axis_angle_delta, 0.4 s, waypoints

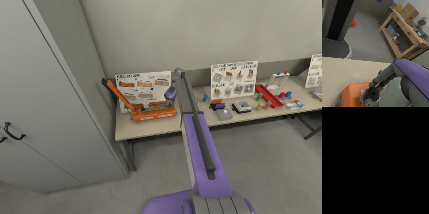R 741 -49 114, 0 0 -100, -74 68 0, 20, tips 15 29 122, 24 64 123, 6 65 123, -8 28 65, -16 31 56. Base. Head -10 47. Camera 36 157 867, 67 -12 -73, -17 -98 0

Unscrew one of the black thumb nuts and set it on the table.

position: -0.1 0.0 1.1; rotation: 0.00 0.01 -1.00 18.4; gripper: 0.6; thumb: 0.2 2.1 -0.8; index: -0.2 -1.1 -0.3; middle: 0.0 -1.0 -0.4; ring: 0.0 0.0 -0.1; little: 0.1 0.0 0.0
base: 0.0 0.0 0.0
